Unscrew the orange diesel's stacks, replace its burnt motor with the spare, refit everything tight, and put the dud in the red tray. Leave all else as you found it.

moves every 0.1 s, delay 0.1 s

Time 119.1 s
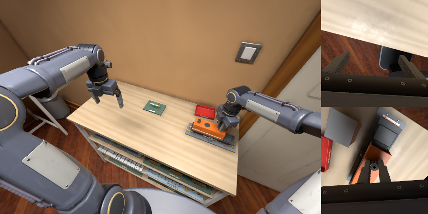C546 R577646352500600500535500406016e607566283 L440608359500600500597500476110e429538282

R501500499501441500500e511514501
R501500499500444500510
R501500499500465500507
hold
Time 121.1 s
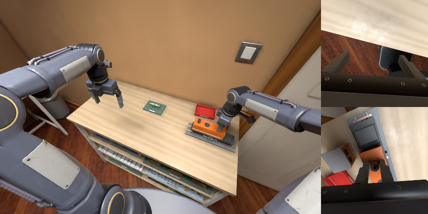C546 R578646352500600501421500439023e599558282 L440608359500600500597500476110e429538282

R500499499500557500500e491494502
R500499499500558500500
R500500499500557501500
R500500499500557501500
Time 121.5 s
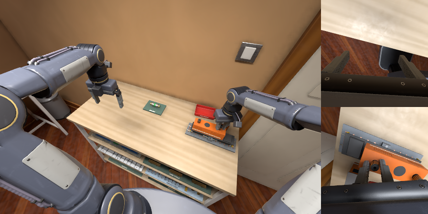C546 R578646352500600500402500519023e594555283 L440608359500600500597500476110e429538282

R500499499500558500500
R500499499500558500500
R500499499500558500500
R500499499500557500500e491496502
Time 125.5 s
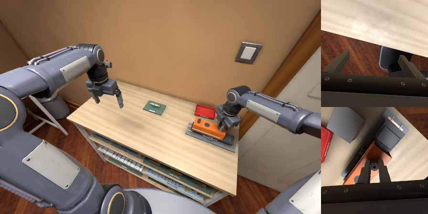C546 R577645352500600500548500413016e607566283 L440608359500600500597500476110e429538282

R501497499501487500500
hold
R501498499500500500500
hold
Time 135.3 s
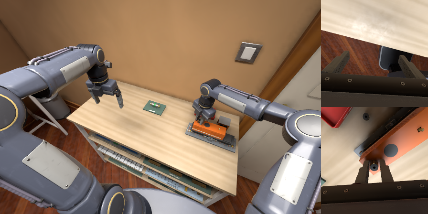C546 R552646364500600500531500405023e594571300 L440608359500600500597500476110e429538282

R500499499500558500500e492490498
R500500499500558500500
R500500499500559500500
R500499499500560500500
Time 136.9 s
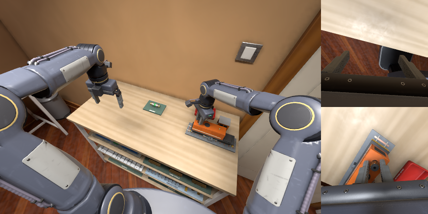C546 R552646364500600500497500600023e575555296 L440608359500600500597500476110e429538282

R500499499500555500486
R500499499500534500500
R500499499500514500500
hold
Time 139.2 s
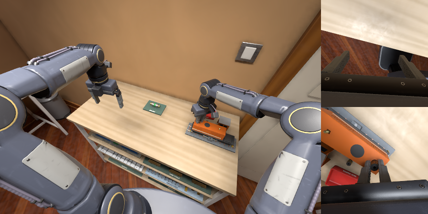C546 R552646364500600500414500449016e589565298 L440608359500600500597500476110e429538282

R500500498500439500500
R500500498500438500500e511514504
R500500498500438500500
R500500498500438500500
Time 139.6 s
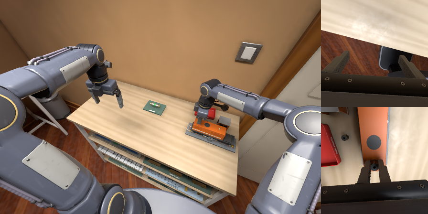C546 R552646364500600500486500401016e593570299 L440608359500600500597500476110e429538282

R500500499500439500500
R500500499500438500500e509515505
R500500499500439500500
R500500499500443500510
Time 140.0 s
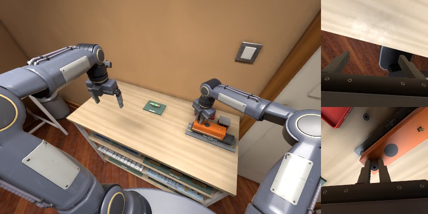C546 R552646364500600500568500427016e597575301 L440608359500600500597500476110e429538282

R500500499500463500507
R500500499500486500500
hold
R501499499500504500500
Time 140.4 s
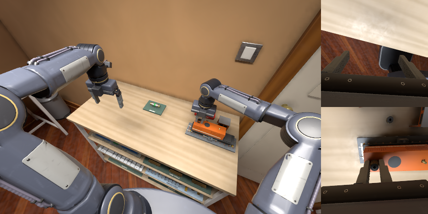C546 R552646364500600500593500463023e598576301 L440608359500600500597500476110e429538282

R501499499500524500500e499498500
R500499499500545500500
R500499499500557500500
R500499499500558500500
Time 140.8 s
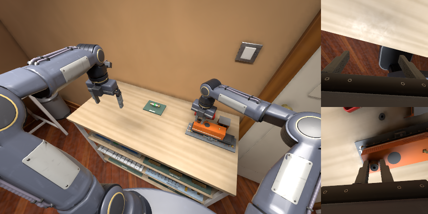C546 R552646364500600500569500427023e596574300 L440608359500600500597500476110e429538282

R500499499500559500500e493491498
R500499499500560500500
R500500499500559500500
R500499499500559500500
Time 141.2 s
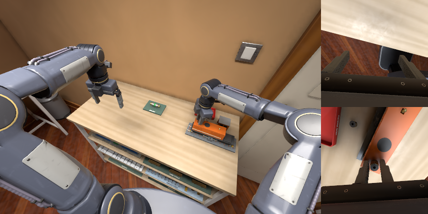C546 R552646364500600500489500401023e592569299 L440608359500600500597500476110e429538282

R500499499500559500500e491491498
R500499499500559500500
R500499499500558500500
R500499499500559500500
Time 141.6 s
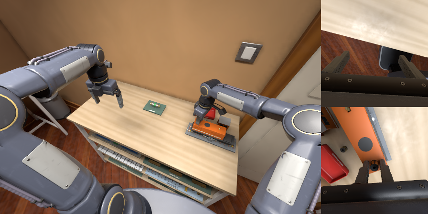C546 R552646364500600500418500443023e588564298 L440608359500600500597500476110e429538282

R501499499500559500500
R501499499500558500500e491493499
R500500499500558500500
R500500499500558500500
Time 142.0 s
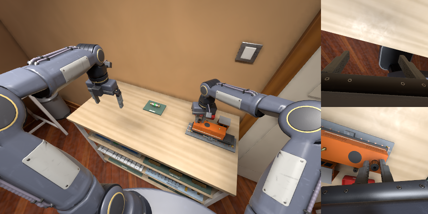C546 R552646364500600500403500524023e583560297 L440608359500600500597500476110e429538282

R500499499500560500500
R500498499500559500500
R500499499500558500500e489494499
R500500499500559500500
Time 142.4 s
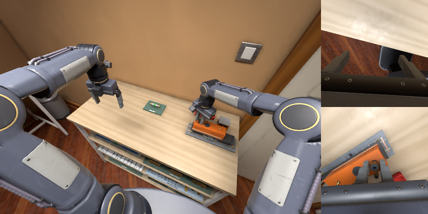C546 R552646364500600500455500589023e578557296 L440608359500600500597500476110e429538282

R501500499500559500500
R500499499500555500486
R500499498500534500500
R500499499501513500500
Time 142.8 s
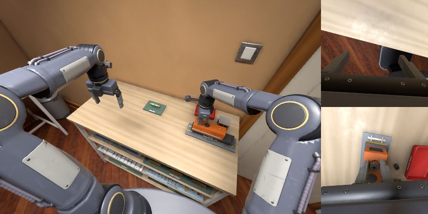C546 R552646364500600499533501594023e572554296 L440608359500600500597500476110e429538282

hold
hold
hold
hold
hold
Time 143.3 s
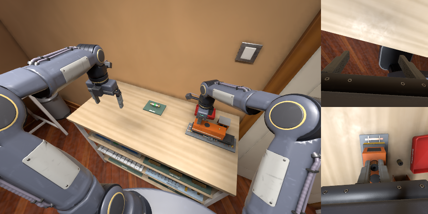C546 R552646364500600500537500593016e572554295 L440608359500600500597500476110e429538282

R500499498500475500500
R500499498500450500500e515508502
R500499498500440500500
R500499498500438500500
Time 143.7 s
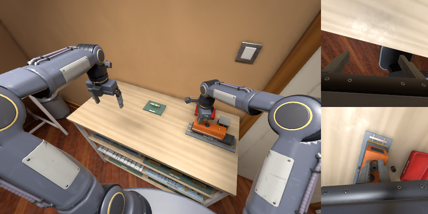C546 R552646364500600500482500598016e577556296 L440608359500600500597500476110e429538282

R500499499500437500500
R500499499500439500500
R500499499500439500500e515511504
R500499499500439500500
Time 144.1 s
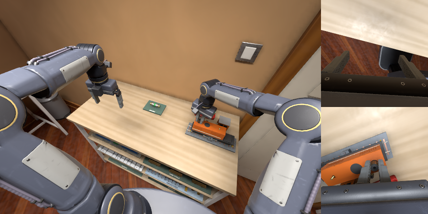C546 R552646364500600500411500546016e583560297 L440608359500600500597500476110e429538282

R500499499500439500500
R500499499500438500500
R500499499500439500500
R500499499500438500500e513513504
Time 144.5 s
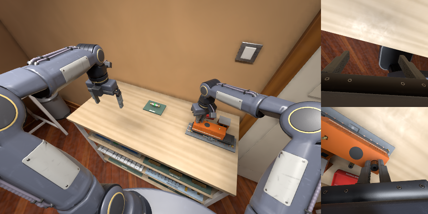C546 R552646364500600500408500460016e587563298 L440608359500600500597500476110e429538282

R500499499500439500500
R500500499500440500500
R500500499500438500500
R500500499500438500500e511514504
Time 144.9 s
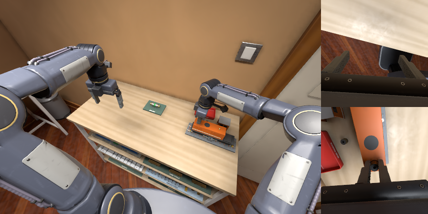C546 R552646364500600500474500404016e592568299 L440608359500600500597500476110e429538282

R500500498500438500500
R500500498500439500500
R500500498500439500500
R500500498500442500510e508514504
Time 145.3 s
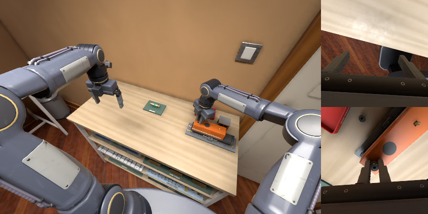C546 R552646364500600500560500420016e596573300 L440608359500600500597500476110e429538282

R500500498500464500507
R500500498500487500500
hold
R500499500500504500500
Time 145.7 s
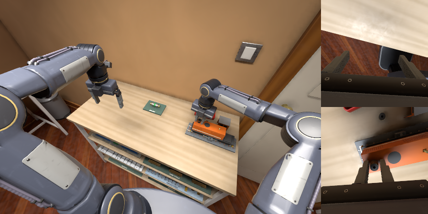C546 R552646364500600500582500443023e597576301 L440608359500600500597500476110e429538282

R501499500500524500500
R500499499500546500500
R500499499500557500500
R500499499500558500500e493491498
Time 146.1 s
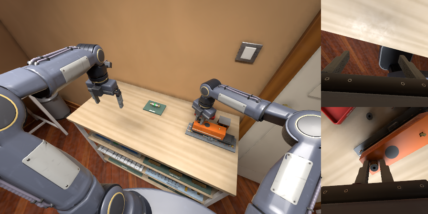C546 R552646364500600500541500409023e595572300 L440608359500600500597500476110e429538282

R501499499500559500500
R500500499500559500500
R500499499500559500500
R500499499500559500500e492491498
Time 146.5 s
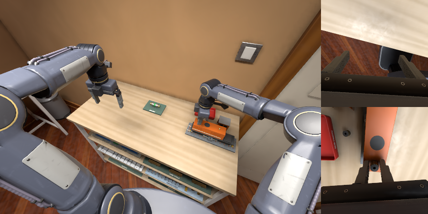C546 R552646364500600500457500410023e591567299 L440608359500600500597500476110e429538282

R500499499500559500500
R500499499500559500500
R500499499500559500500
R500499499500559500500e490492498
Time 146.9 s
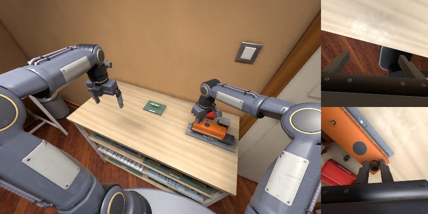C546 R552646364500600500404500473023e587563298 L440608359500600500597500476110e429538282

R500499499500559500500
R500500499500559500500
R500500499500559500500
R500499499500559500500
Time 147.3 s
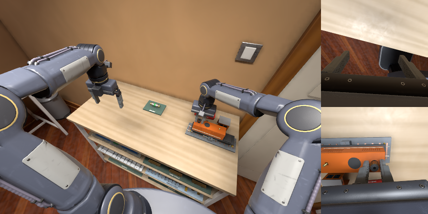C546 R552646364500600500417500556023e582559297 L440608359500600500597500476110e429538282

R501499499500558500500e490494498
R501499499500558500500
R500499498500559500500
R500499499500559500500
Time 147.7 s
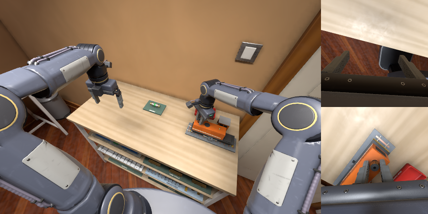C546 R552646364500600500487500599023e576556296 L440608359500600500597500476110e429538282

R500499499500558500500
R500499499500554500486e489496500
R500499499500535500500
R501500499500514500500
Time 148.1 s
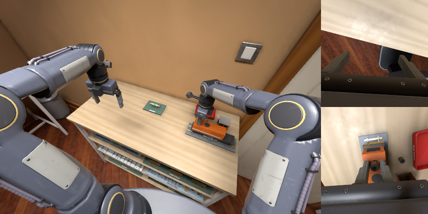C546 R552646364500600500556500583017e572554295 L440608359500600500597500476110e429538282

hold
hold
hold
R500500498500476500500
R500500498500452500500
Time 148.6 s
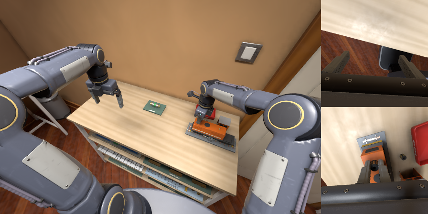C546 R552646364500600500555500584016e572554295 L440608359500600500597500476110e429538282

R500500498500442500500
R500500499500440500500
R500500499500440500500e516509503
R500500499500441500500
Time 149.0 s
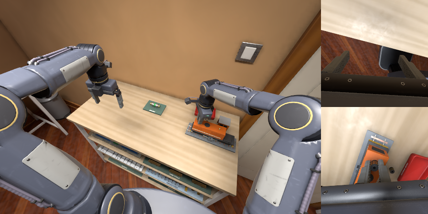C546 R552646364500600500474500597016e578557296 L440608359500600500597500476110e429538282

R500500499500442501500
R500500499500442501500
R500500499500440500500
R500500499500441500500e514511503
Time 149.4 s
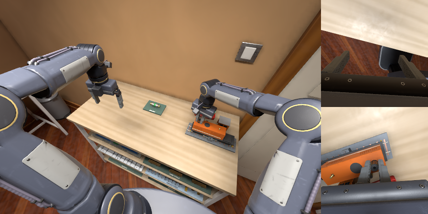C546 R552646364500600500410500544016e583560297 L440608359500600500597500476110e429538282

R500500499500441500500
R500500499500441501500
R500500499500441501500
R500500499500440500500e512512503
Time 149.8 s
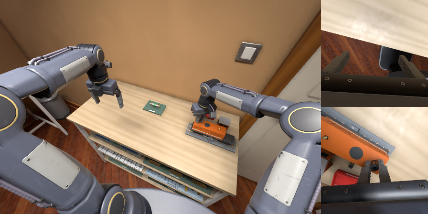C546 R552646364500600500408500461016e588564298 L440608359500600500597500476110e429538282

R500500499500441500500
R500500499500441500500
R500500499500441500500
R500500499500442501500e511514503
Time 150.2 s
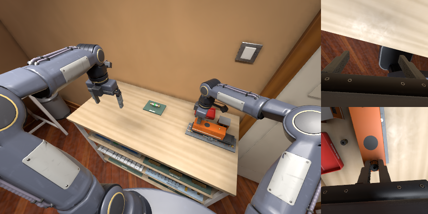C546 R552646364500600500471500404016e592569299 L440608359500600500597500476110e429538282

R500500499500442501500
R500500499500442500500
R500500498500441500500
R500500498500440500500e509514504
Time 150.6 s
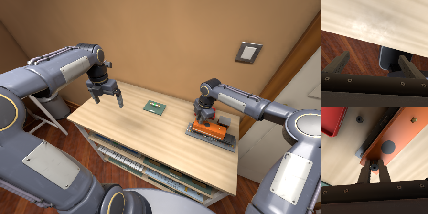C546 R552645364500600500552500415016e596573300 L440608359500600500597500476110e429538282

R500500498500440500500
R500500499500444501500
R500498499500464501500
R500497499500486500500
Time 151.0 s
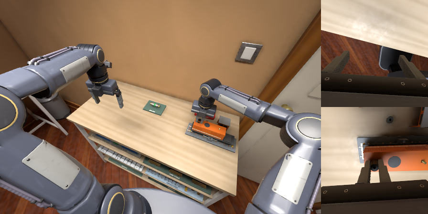C546 R552646364500600500598500479016e599578301 L440608359500600500597500476110e429538282

hold
R500498499
hold
hold
R500490499
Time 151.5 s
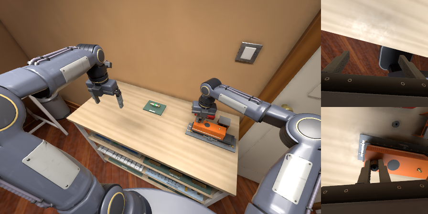C546 R552645364500600500599500484016e598578301 L440608359500600500597500476110e429538282

R500482500
R501485508500501500500
R502497519500504500500
R503513531500507500500e486520521
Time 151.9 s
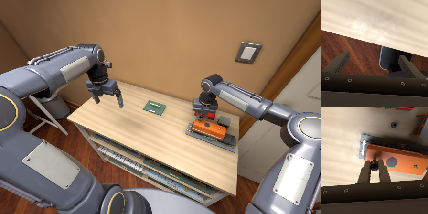C546 R552640367500600500598500483016e596577303 L440608359500600500597500476110e429538282

R503526538501510500500e482528527
R503537538501511500500e480531527
R503542533501512500500e481532524
R502543524501511500500
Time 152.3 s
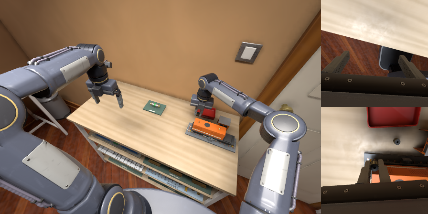C546 R553652381499600499595500469016e588589313 L440608359500600500597500476110e429538282

R502543516501509499500
R501534508501506499500
R500523503
R501512500
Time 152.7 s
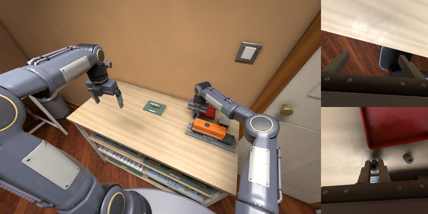C546 R554668388500600500591500458016e585597317 L440608359500600500597500476110e429538282

R501505499500500500513
hold
hold
hold
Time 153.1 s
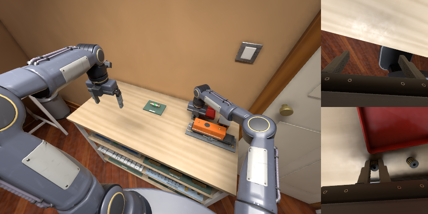C546 R554670388500600500591500458023e585598317 L440608359500600500597500476110e429538282

hold
hold
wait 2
R500486499500500501538
R500472498500503501500
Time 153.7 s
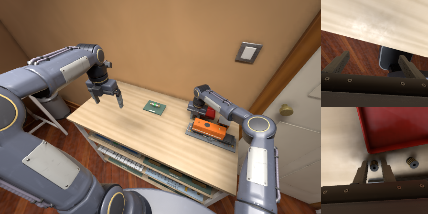C546 R554669388500600499591500458029e585597317 L440608359500600500597500476110e429538282

R501457496500517500500
R503451491500533500500e502474491
R507450483500547500500e510470484
R510459473500553500500e517468478
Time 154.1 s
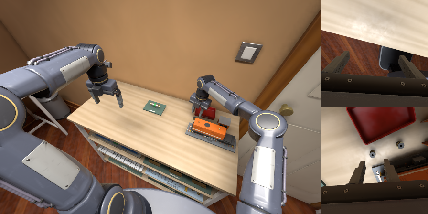C546 R555650384500600500565500424054e587586312 L440608359500600500597500476110e429538282

R513470464500556500500
R515481458499556500500
R516493456499552500500
R516501456499546500500
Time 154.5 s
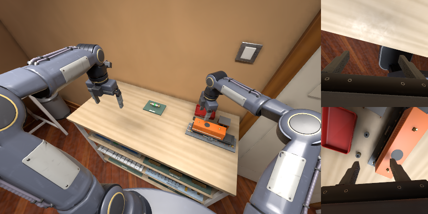C546 R561641368500600500491500400067e596571299 L440608359500600500597500476110e429538282

R512507466499533500500e515485475
R508508477500521500500
R503505489500509501500
hold
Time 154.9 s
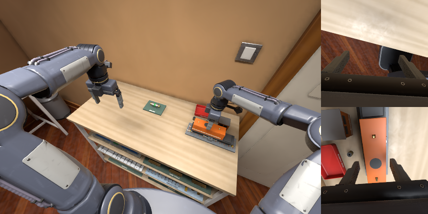C546 R565644358500600500458500409067e600566291 L440608359500600500597500476110e429538282

hold
hold
hold
R500511499
R501521500500500499500
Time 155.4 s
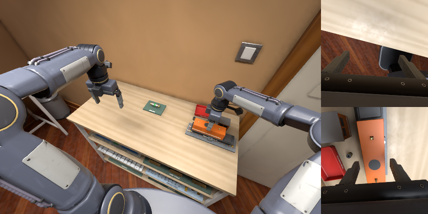C546 R565644358499600500458500409067e601567291 L440608359500600500597500476110e429538282

R501524499
R500518499
R500511499
hold
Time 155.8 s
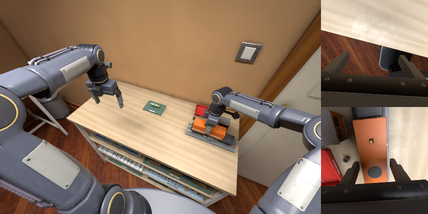C546 R565653358500600500458500409067e601570293 L440608359500600500597500476110e429538282

hold
R500499499500500500477
hold
hold
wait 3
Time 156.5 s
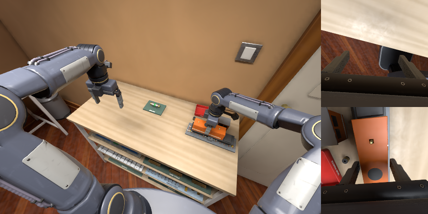C546 R565653358500600500458500409066e601570293 L440608359500600500597500476110e429538282

hold
hold
hold
hold
R500488499500500500490
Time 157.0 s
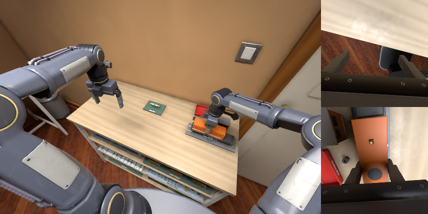C546 R565653358500600500458500409052e601570293 L440608359500600500597500476110e429538282

R500477499
R500469499
R500466499
R499467499
